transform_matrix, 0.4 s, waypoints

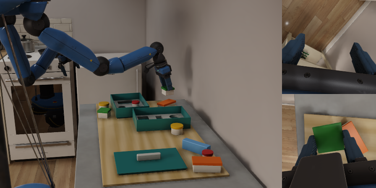R 732 -368 115, 29 -8 -95, -26 -96 0, 55. L 496 299 126, 35 7 -93, 93 4 35, 94. Base. Camera -540 -1752 627, 59 75 -28, 79 -62 -1
right matrix: 0.920 -0.265 0.287 0.732 -0.253 -0.964 -0.078 -0.368 0.298 -0.001 -0.955 0.115; gripper: 0.055
left matrix: -0.060 0.934 0.351 0.496 0.997 0.037 0.072 0.299 0.054 0.355 -0.933 0.126; gripper: 0.094
base: 0.000 0.000 0.000

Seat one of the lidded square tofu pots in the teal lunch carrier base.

right matrix: 0.880 -0.390 0.273 0.648 -0.372 -0.921 -0.117 -0.493 0.297 0.001 -0.955 0.125; gripper: 0.045
left matrix: -0.060 0.934 0.352 0.496 0.997 0.037 0.072 0.299 0.055 0.355 -0.933 0.126
